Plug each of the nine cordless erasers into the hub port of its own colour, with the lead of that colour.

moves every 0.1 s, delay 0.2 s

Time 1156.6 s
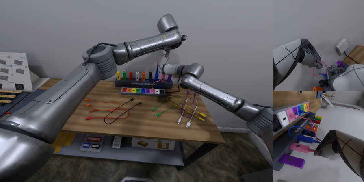C543 R552597412504545589401491509000t517543635i517559637m507548569r489546561e624586295 L551570413505599513463514408000t519453622i520443624m507451568r489453560e466544334 E504542

R498498499t498486499i499513499m500499505r500498507 Lt501490495
R498495498t498488499i499512499r500499505 Lt501490495
R498495496t499496500i499504500m500500502 Lt501490496
R499495494i499500500 Lt501490496
R500495491t500501501i500498501m499500502 Lt501490496
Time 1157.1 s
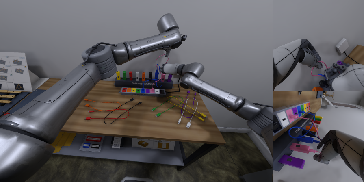C543 R552597411504546589401492509015t515528634i516573635m507546577r489543571e624585294 L551570412505599513463514408000t519453622i520443624m507451568r489453560e465543333 E504542

R500493484t500501500m499501502 Lt501490496
R501491474499499499500t500501500i500499500 Lt501490496
R504488462497495498500 Lt501490496
R508487454495491498500 L498500499501500499500t501490496
R512490450493488497500 L496504502504500498500t501490496
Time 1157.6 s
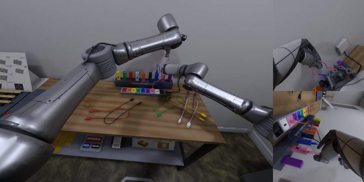C543 R553593400503548588400493507014t515529634i516572636m506547580r489544572e630582288 L551571412505599513463514408000t519453622i520443624m507451568r489453560e465543333 E504542

R514493450491487496500 L494510505507500497500t501490496
R516495450490487496500e526441470 L492514507510500496500t501490496
R517497451490488497500e521449468 L492514507511500495500t501490496
R519499451491488497500 L493513506510501496500t501490496
R520500451492489497500 L494511504508501496500t501490496
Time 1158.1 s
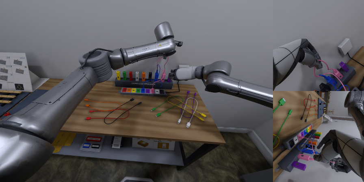C543 R560591376488559580401499487014t515530634i516572635m506547580r489544572e645556272 L549576416510596526464527411000t519453623i520443624m507451568r489453560e458551335 E504542

R520501451493491498500 L496509503506500497500t501490496
R519503454494493498500 L496506502504500498500t501490496
R517503461 L497503501t501490496
R513502469 Lt501490496
R509502477499499500500 Lt501490496
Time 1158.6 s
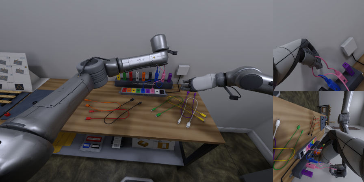C543 R571593351481567572404500474014t515530634i516572635m506547580r489544572e651543253 L547580418514593534464537414000t519453623i520443624m507451568r489453560e453557336 E504542

R506502484 Lt501490496
Lt501490496
Lt501490496
R499499499 Lt501490496
Lt501490496
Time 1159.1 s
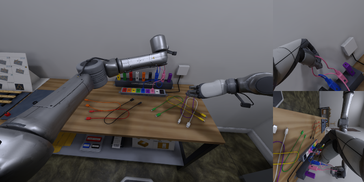C543 R573594346480567571404500473014t515530634i516572635m506547580r489544572e652540247 L547580418514593534464537414000t519453623i520443624m507451568r489453560e453557336 E504542

Lt501490496
Lt501490496
Lt501490496
Lt501490496
Lt501490496
Lt501490496
Lt501490496
Lt501490496
Lt501490496
Lt501490496
Lt501490496
Lt500496497i501505496m500500502r500501502
L499498499t497513501i498489500m500501505r500503506
Lt496526501i497477500m500501510r500501507
Lt496527501i497476501m500501506r500503508
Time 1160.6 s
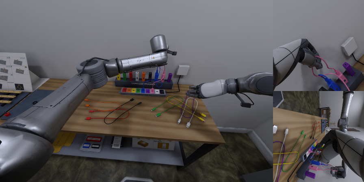C543 R573594346480567571404500473014t515530634i516572635m506547580r489544572e652540246 L547580418514593534464537414000t519456622i519441624m507452570r489455563e453557336 E504542

Lm500500506r500501505
Lm500500504r500501503
hold
hold
hold
